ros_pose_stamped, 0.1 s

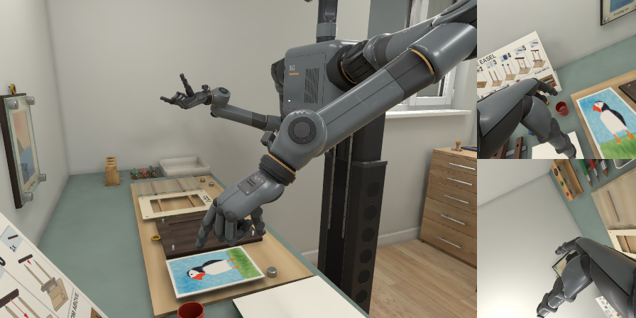R 476 -386 407, 74 31 59, 64 -7 -77, 71, tips 17 -13 122, 29 105 124, 6 44 75, -13 40 67. L 544 412 157, 0 -23 -97, -99 -12 3, 71, tips 17 13 122, 29 -105 124, 6 -44 75, -13 -40 66. Base. Camera 735 886 425, -38 -89 -23, -92 39 0
right_pose: {position: {x: 0.4761, y: -0.3864, z: 0.4066}, orientation: {x: -0.409, y: 0.191, z: -0.605, w: 0.656}}
right_gripper: {position: 0.0709}
right_thumb: {thumb_x: 0.0169, thumb_y: -0.0130, thumb_z: 0.1218}
right_index: {index_x: 0.0290, index_y: 0.1049, index_z: 0.1235}
right_middle: {middle_x: 0.0056, middle_y: 0.0440, middle_z: 0.0753}
right_ring: {ring_x: -0.0131, ring_y: 0.0400, ring_z: 0.0673}
left_pose: {position: {x: 0.5442, y: 0.4121, z: 0.1570}, orientation: {x: 0.743, y: -0.659, z: 0.077, w: 0.086}}
left_gripper: {position: 0.0709}
left_thumb: {thumb_x: 0.0168, thumb_y: 0.0130, thumb_z: 0.1218}
left_index: {index_x: 0.0290, index_y: -0.1049, index_z: 0.1235}
left_middle: {middle_x: 0.0056, middle_y: -0.0439, middle_z: 0.0752}
left_ring: {ring_x: -0.0131, ring_y: -0.0401, ring_z: 0.0664}
base: {forward: 0.0000, left: 0.0000, turn_left: 0.000}

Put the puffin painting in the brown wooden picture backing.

right_pose: {position: {x: 0.5154, y: -0.3651, z: 0.4041}, orientation: {x: -0.205, y: 0.330, z: -0.498, w: 0.776}}
right_gripper: {position: 0.0711}
right_thumb: {thumb_x: 0.0168, thumb_y: -0.0127, thumb_z: 0.1219}
right_index: {index_x: 0.0291, index_y: 0.1050, index_z: 0.1235}
right_middle: {middle_x: 0.0056, middle_y: 0.0440, middle_z: 0.0751}
right_ring: {ring_x: -0.0130, ring_y: 0.0396, ring_z: 0.0676}
left_pose: {position: {x: 0.5442, y: 0.4122, z: 0.1564}, orientation: {x: 0.743, y: -0.659, z: 0.076, w: 0.087}}
left_gripper: {position: 0.0711}
left_thumb: {thumb_x: 0.0168, thumb_y: 0.0126, thumb_z: 0.1220}
left_index: {index_x: 0.0291, index_y: -0.1049, index_z: 0.1235}
left_middle: {middle_x: 0.0056, middle_y: -0.0439, middle_z: 0.0751}
left_ring: {ring_x: -0.0130, ring_y: -0.0401, ring_z: 0.0663}
base: {forward: -0.0002, left: 0.0000, turn_left: 0.001}
